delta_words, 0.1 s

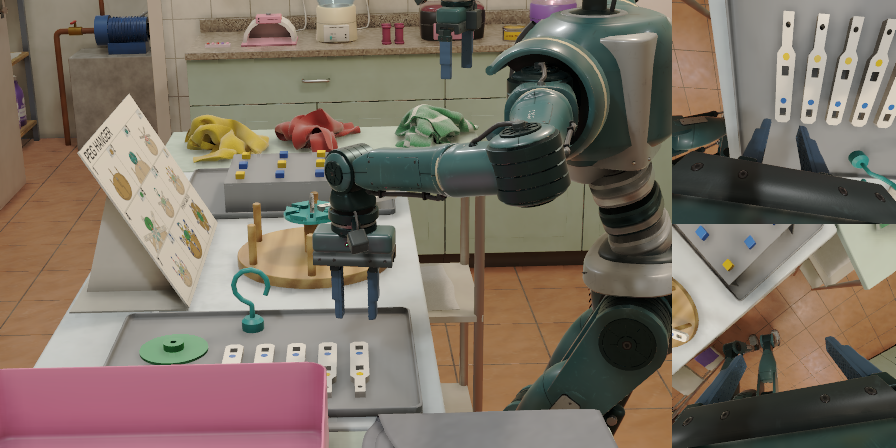R 225 422 2186, 0 100 0, 43 0 91, 110. L 11 627 1471, 0 100 0, -98 0 17, 36. Base. Camera 697, -1 32 95, 100 3 0

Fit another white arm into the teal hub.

R right 0 L right 1 down 11 near 55 tipnear 1 ccw 6
